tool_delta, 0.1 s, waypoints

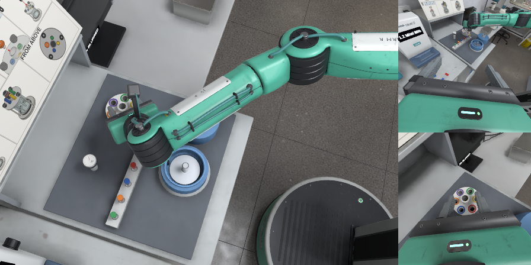R -119 839 381, -37 64 68, 88 0 48, 50. L 30 641 -185, -25 43 87, 96 0 27, 110. Camera 909, 7 93 35, 100 -7 0

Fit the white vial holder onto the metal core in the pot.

R490499519500499500500 L500499500500500500500
